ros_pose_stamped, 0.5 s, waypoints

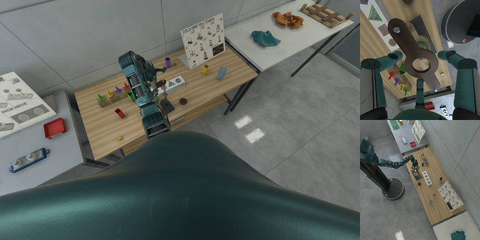R 573 197 277, 0 0 -100, -94 34 0, 87, tips 0 -51 152, 45 26 153, -45 26 152. Base. Camera 91 4 883, 43 2 -90, 6 -100 0
pose: {position: {x: 0.5728, y: 0.1970, z: 0.2767}, orientation: {x: 0.573, y: -0.820, z: 0.001, w: 0.000}}
gripper: {position: 0.0865}
thumb: {thumb_x: 0.0000, thumb_y: -0.0511, thumb_z: 0.1523}
index: {index_x: 0.0451, index_y: 0.0261, index_z: 0.1527}
middle: {middle_x: -0.0446, middle_y: 0.0257, middle_z: 0.1525}
base: {forward: 0.0000, left: 0.0000, turn_left: 0.000}

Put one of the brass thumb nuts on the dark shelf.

pose: {position: {x: 0.5673, y: 0.2044, z: 0.3104}, orientation: {x: 0.584, y: -0.812, z: 0.001, w: 0.000}}
gripper: {position: 0.0687}
thumb: {thumb_x: 0.0000, thumb_y: -0.0409, thumb_z: 0.1523}
index: {index_x: 0.0357, index_y: 0.0205, index_z: 0.1527}
middle: {middle_x: -0.0360, middle_y: 0.0207, middle_z: 0.1525}
base: {forward: -0.0003, left: 0.0000, turn_left: 0.000}
